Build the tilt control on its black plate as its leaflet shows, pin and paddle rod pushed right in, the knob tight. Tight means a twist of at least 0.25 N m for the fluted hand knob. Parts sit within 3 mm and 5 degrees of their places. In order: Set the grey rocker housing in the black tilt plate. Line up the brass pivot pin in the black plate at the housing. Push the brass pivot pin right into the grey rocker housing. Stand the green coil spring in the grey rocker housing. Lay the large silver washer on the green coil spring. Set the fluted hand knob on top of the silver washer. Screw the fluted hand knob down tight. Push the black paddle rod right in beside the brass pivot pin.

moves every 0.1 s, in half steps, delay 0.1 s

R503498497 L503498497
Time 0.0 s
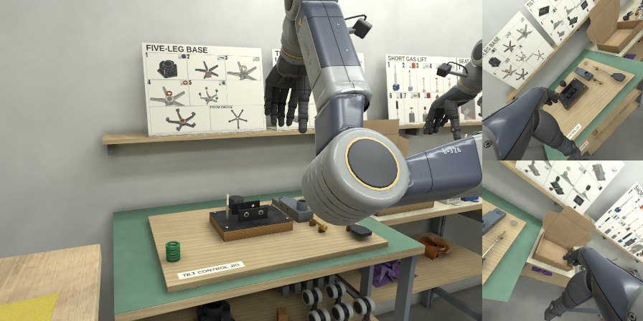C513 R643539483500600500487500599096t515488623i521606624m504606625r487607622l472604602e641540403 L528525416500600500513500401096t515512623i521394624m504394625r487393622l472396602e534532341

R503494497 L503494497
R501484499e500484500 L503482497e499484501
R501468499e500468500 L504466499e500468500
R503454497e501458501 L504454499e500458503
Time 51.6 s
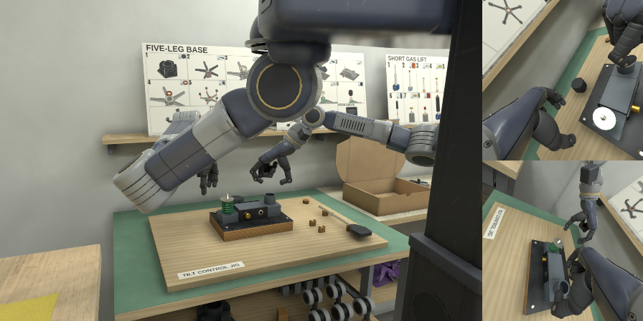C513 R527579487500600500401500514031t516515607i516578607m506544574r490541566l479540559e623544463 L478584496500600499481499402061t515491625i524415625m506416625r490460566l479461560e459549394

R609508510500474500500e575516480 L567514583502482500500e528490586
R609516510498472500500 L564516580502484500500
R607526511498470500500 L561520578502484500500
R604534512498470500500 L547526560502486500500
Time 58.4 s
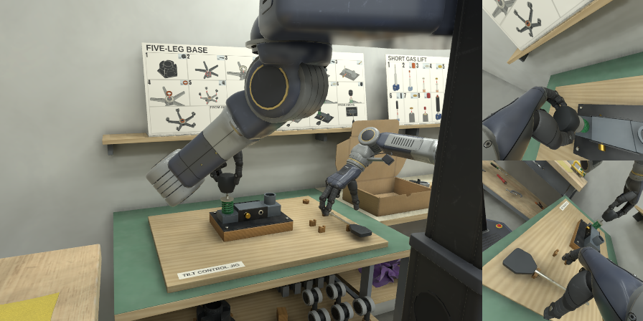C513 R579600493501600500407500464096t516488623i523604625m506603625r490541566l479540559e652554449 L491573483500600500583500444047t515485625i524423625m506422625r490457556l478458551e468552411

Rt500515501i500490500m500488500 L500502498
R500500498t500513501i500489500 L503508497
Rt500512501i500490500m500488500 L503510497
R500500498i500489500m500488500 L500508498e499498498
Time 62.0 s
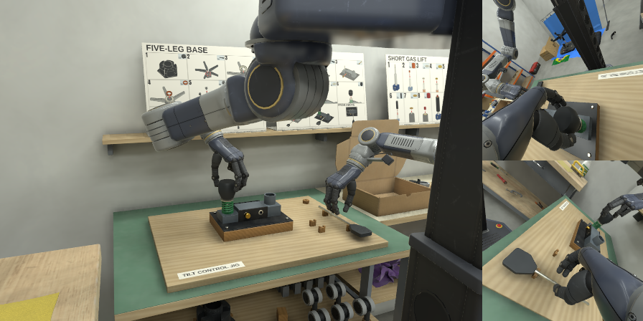C513 R579600493501600500407500464021t515529624i523565625m506565625r490541566l479539559e652553448 L491578483501600500414501552060t515491625i524417626m507417625r490458558l478459552e463528425

L500500498502454507500r500503504l501501504
L500498498503410511500r500502504l501501504e461526428
L501498496503390513500l500499503
L503498497500388515500r500500502l500500502
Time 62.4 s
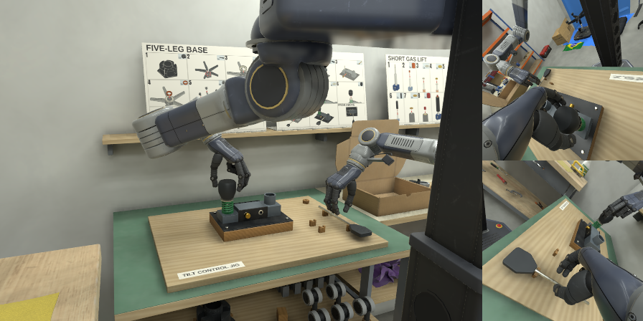C513 R579600493500600500407500464021t515529624i523565625m506565625r490541566l479539559e652554448 L491578483495600500402495519061t515492625i524415626m507415625r490460563l479461558e458531417

L504498501497390514500r500500502e479512437
L503498503495392511500
L503498505494394509500e495512470
L501498502492396506500e517542492
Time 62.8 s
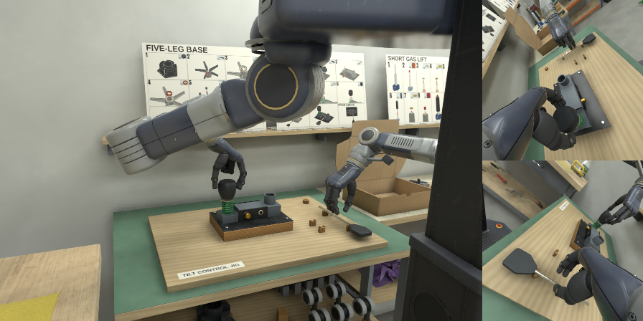C513 R579600493501600500407500464021t515529624i523565625m506565625r490541566l479539559e652553448 L491578483488599490422484440062t515491625i524415626m507415625r490460566l478461560e453534402

L500498502488394505500
L498500501487390503500
L496500499491388502500
L497500497496388501500i500501500m500502500
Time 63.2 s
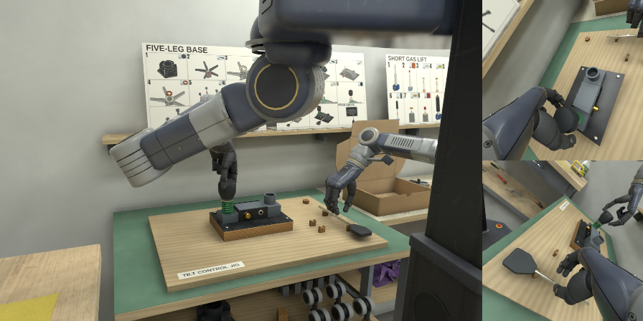C513 R579600493501600500407500464021t515529624i523565625m506565625r490541566l479539559e652553449 L491578483498597476490475404062t515491625i524415626m507415625r490460566l478461560e456540402

L497498497498388500500t500497500i499501500
L497500495500386500500t500500499i499500500m500501500
L498500493500386502500t500495500i500502500m500502500e533512548
L500500492498388501500t500500499i500500499m499500500e532504552
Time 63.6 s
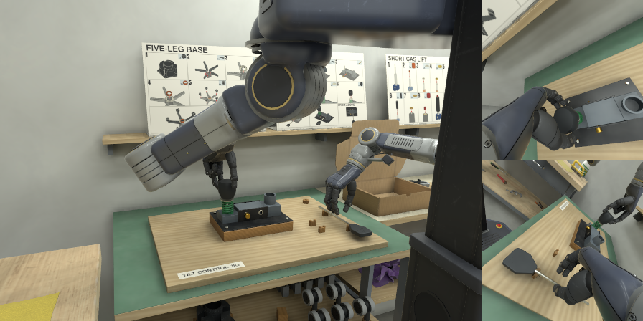C513 R579600493501600500407500464021t515529624i523565625m506565625r490541566l479539559e652553449 L491578483519597482567474430059t515490625i523416626m507416625r490460566l478461560e461544409

L500500492498390500500t500499500i500501500e516476552
L500500492498392500500m500501500e500448549
L500498492498390500500t500495500i500505500m500505500e493428550
L502498492498388500500e494424546
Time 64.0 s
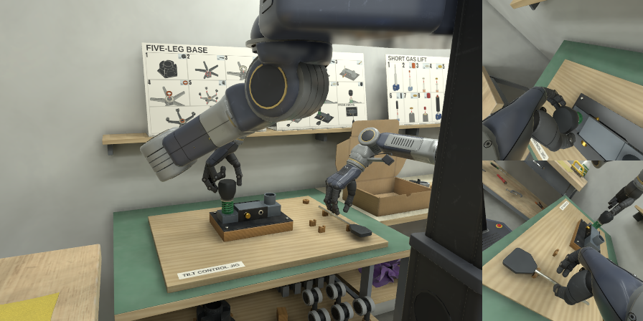C513 R579600493501600500407500464021t515529624i523565625m506565625r490541566l479539559e652553448 L491578483526597502596474504058t515489624i523416626m506417625r490460566l478461560e464540419

L502498492498418500500t500495500m500505500e498446531
L501498496500464500500t501500500i500505500m500499500e502478515
Lt501494500i500503500m500503499
Lt502481498i499509499m500509498r500500497l501499498
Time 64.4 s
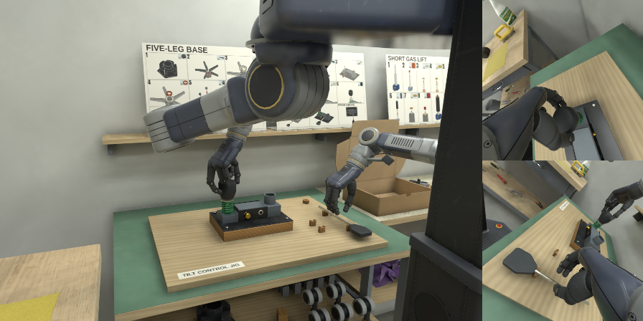C513 R579600493501600500407500464021t515529624i523565625m506565625r490541566l479539559e652554448 L491578483520597516578474556052t514487624i524421625m506420626r490460566l478461560e463529425

L500498498t504468493i499514498m500515496
L500498500500530500500t504466492i498516497m500515496r500500497l501499497e486462498
L500498502500578500500t504466491i498517497m500517496r500500497l501500497e469410492
L497498503500606498500i498518496r500500497e464408478
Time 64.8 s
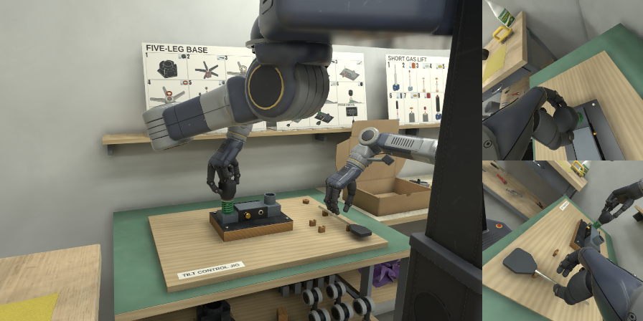C513 R579600493501600500407500464021t515529624i523565625m506565625r490541566l479539559e652553448 L491578483522597513583475549048t514485624i524421625m506422625r490460564l479460557e462526425

L499498504499614498500r500500497l500500498
L501498504498616500500i499518497r500500497l500500498
L501498504500616498500
L503498505500614498500t503466491r500499497l500499498
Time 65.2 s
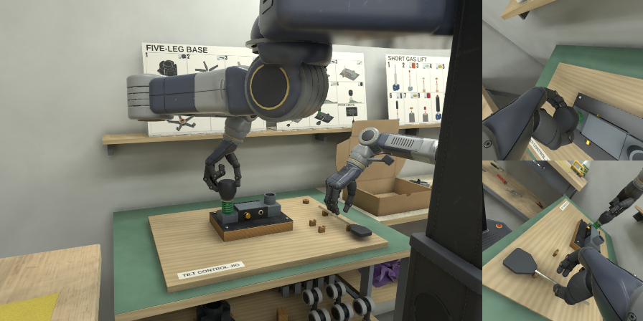C513 R579600493501600500407500464021t515529624i523565625m506565625r490541566l479539559e652554449 L491578483524597491592474471048t514485624i524422625m506422625r490460560l479460554e455513418

L505498503500614498500e478494455
L506498501500612498500
L506498501500608498500i498517497r500499499l500499498e488502468
L508498500500604498500
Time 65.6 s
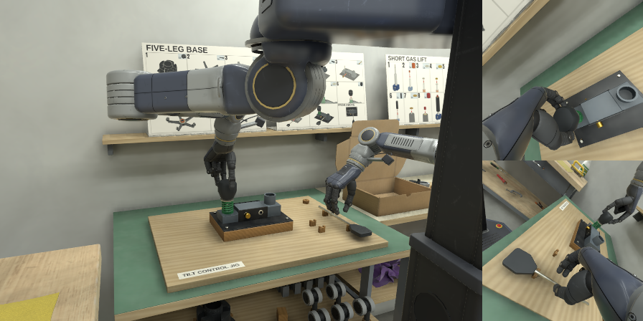C513 R579600493501600500407500464021t515529624i523565625m506565625r490541566l479539559e652553449 L491578483509597476537474411048t514485624i524422625m506422625r490459557l478459552e450512408

L507498498500602500500
L507498498500602500500r499499499e502518500
L507498496498600500500
L507498496498600500500e511516523
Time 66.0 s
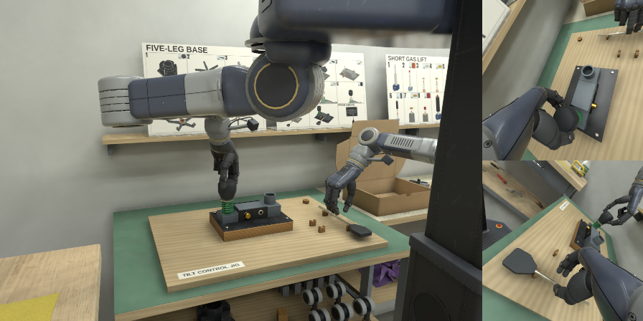C513 R579600493501600500407500464021t515529624i523565625m506565625r490541566l479539559e652553448 L491578483490597476463474411048t515485625i524422625m506423625r490458557l478459551e448515404

L506498493500606500500
L506498493500612500500
L504498493500616502500e524504552
L504498491500616502500e527492556
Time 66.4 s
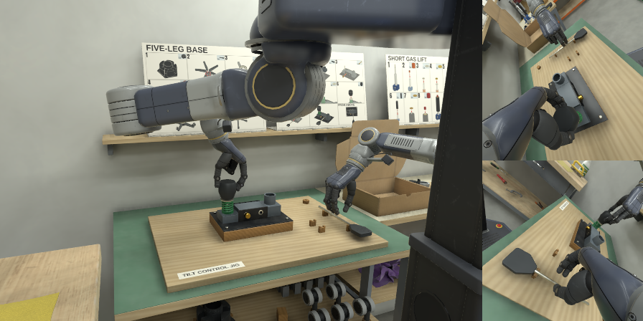C513 R579600493501600500407500464021t515529624i523565625m506565625r490541566l479539559e652553448 L491578483476597491410475465048t515485624i524422625m506422625r490458556l478459551e451519410

L502498490500616502500e529486557
L500498492500616502500e531478557
L498498491500616502500e530476551
L498498493500616502500t502470493i498515497m500514496r500499500e528478542
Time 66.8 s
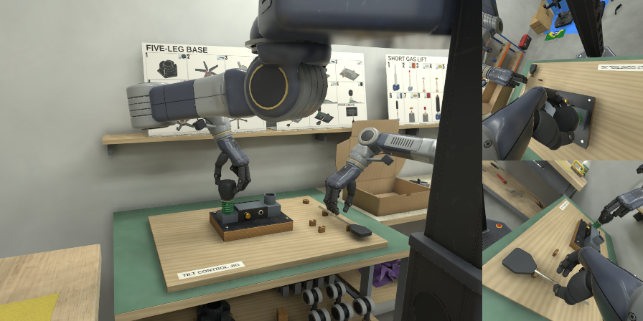C513 R579600493501600500407500464021t515529624i523565625m506565625r490541566l479539559e652554448 L492578483478597513416475547048t515485625i524422625m506423625r490458556l478459551e457516421

L496498493501614502500t500487498i499506499m500506499
L495498495501612502500t500501500i500499500m500499500r500501500e521480530
L497498497500576502500t500502500i500498500m500498500r500501500
L499498498500528502500t500502500i500497500m500497500
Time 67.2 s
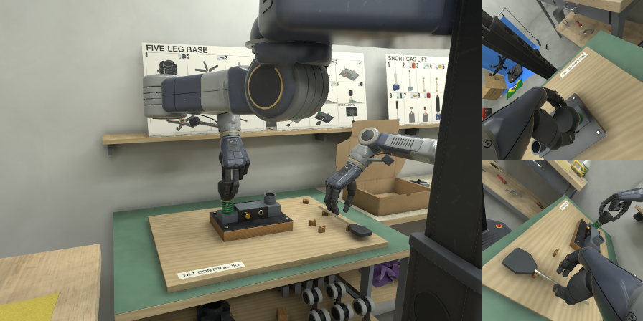C513 R579600493501600500407500464021t515529624i523565625m506565625r490541566l479539559e652554448 L491578482496597525482474595050t515487625i524422625m506422625r490458556l478459551e462512428

Lt500503500i500496500m500496500
Lt500505500i500495500m500495500r500500503l500501503
L500498498502496500500t500503500i500498500m500497500r500501504
L502498499502460500500t500501500m500499500l501502506
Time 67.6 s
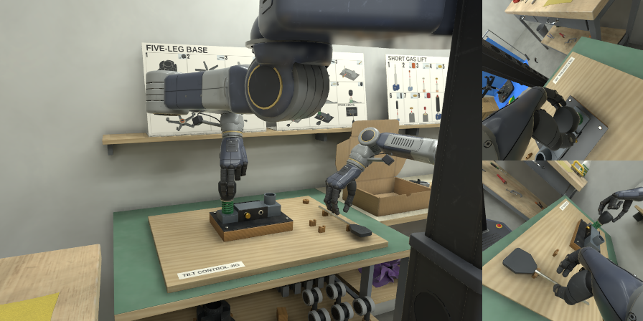C513 R579600493501600500407500464021t515529624i523565625m506565625r490541566l479539559e652554448 L491578482499597525495475597058t515490625i524417625m506418625r490459557l478459551e462511429

L504500499500414500500t500498500r500501506l501501504e492514490
L506500501500392500500l500500502
L506498501500386500500r500500504l500500502e479518468
L504500501500386500500r500500502l501501502
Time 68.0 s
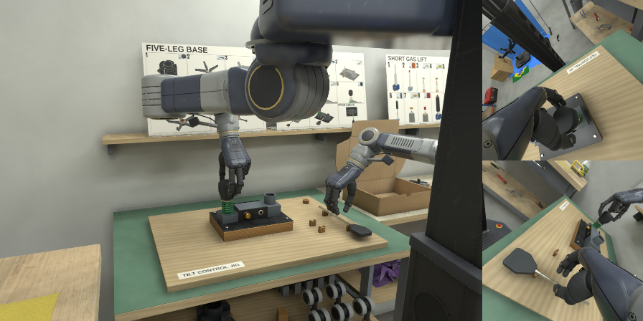C513 R579600493501600500407500464021t515529624i523565625m506565625r490541566l479539559e652554449 L491578483485597521446474580059t515491625i524416625m506416625r490460563l478460557e460514426

L503498503502386500500r500500502l501501503e475512461
L503498503502386500500r500500501
L501498502502386499500e473500452
L500498502500384498500
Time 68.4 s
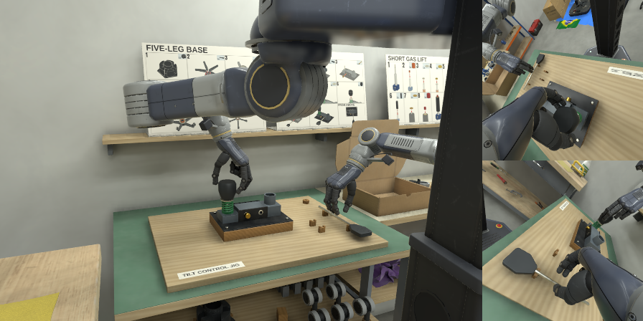C513 R579600493501600500407500464021t515529624i523565625m506565625r490541566l479539559e652553448 L492578483473596502404473509059t515490625i524416625m506416625r490460566l479461559e454516416

L497498503500384500500e480490458
L499500504500390500500e484478467
L500498502502398500500
L498498500502402500500
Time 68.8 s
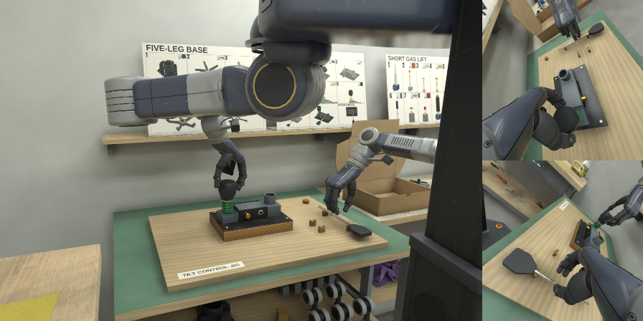C513 R579600493501600500407500464021t515529624i523565625m506565625r490541566l479539559e652553448 L491578483481596481431474432059t515490625i524416625m506416625r490460566l479461560e449513407

L496498499500402500500
L496498499500402500500
L499498498500402500500
L499498498500400500500
